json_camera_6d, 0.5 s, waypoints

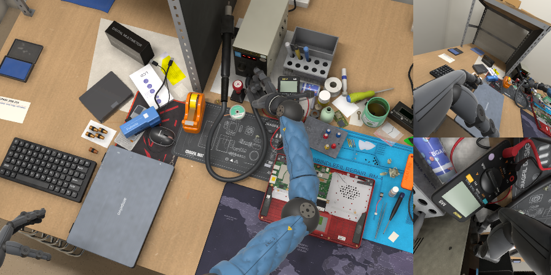R 147 -186 1646, -38 -85 37, -19 47 86, 14, tips 17 25 123, 25 68 124, 6 44 75, -13 40 67. L -407 242 1348, 89 -1 47, 29 80 -53, 96, tips 17 13 122, 29 -106 123, 6 -107 125, -18 -107 121. Camera 1561, -10 -36 -93
{"right": {"position": [0.147, -0.186, 1.646], "rotation": [0.904, -0.259, 0.341, -0.192, 0.466, 0.864], "gripper": 0.014, "thumb": [0.017, 0.025, 0.123], "index": [0.025, 0.068, 0.124], "middle": [0.006, 0.044, 0.075], "ring": [-0.013, 0.040, 0.067]}, "left": {"position": [-0.407, 0.242, 1.348], "rotation": [0.365, -0.599, -0.713, 0.288, 0.801, -0.525], "gripper": 0.096, "thumb": [0.017, 0.013, 0.122], "index": [0.029, -0.106, 0.123], "middle": [0.006, -0.107, 0.125], "ring": [-0.018, -0.107, 0.121]}}

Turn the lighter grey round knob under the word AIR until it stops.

{"right": {"position": [0.152, -0.187, 1.647], "rotation": [0.808, -0.248, 0.534, -0.435, 0.361, 0.825], "gripper": 0.011, "thumb": [0.017, 0.026, 0.124], "index": [0.025, 0.066, 0.125], "middle": [0.006, 0.044, 0.075], "ring": [-0.013, 0.039, 0.067]}, "left": {"position": [-0.407, 0.242, 1.348], "rotation": [0.364, -0.599, -0.713, 0.289, 0.801, -0.525], "gripper": 0.096, "thumb": [0.017, 0.013, 0.122], "index": [0.029, -0.106, 0.124], "middle": [0.006, -0.107, 0.125], "ring": [-0.018, -0.107, 0.121]}}
